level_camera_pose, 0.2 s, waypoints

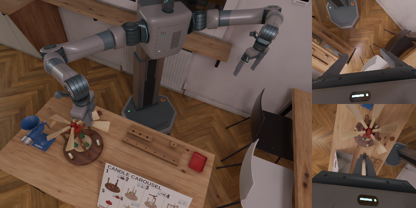R -234 829 483, 0 100 0, 19 0 98, 11. L 608 779 861, 0 100 0, 90 0 44, 128. Base. Camera 1185, 8 80 59, 100 -10 0
R442707371500600500519500598011 L652695465500600500590500544128 B500500500

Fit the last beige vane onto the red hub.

R429713373500600500540500592007
